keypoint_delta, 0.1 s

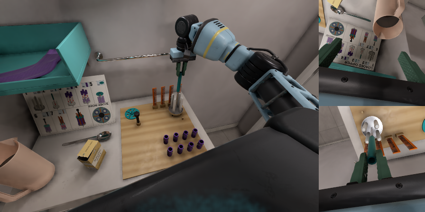R 108 332 567, 0 100 0, -97 0 -22, 17. L -449 211 107, -16 91 39, -93 0 -37, 110. Base. Camera 642, 0 71 70, 100 0 0

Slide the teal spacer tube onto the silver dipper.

R501505500496500499504500501 B500500500
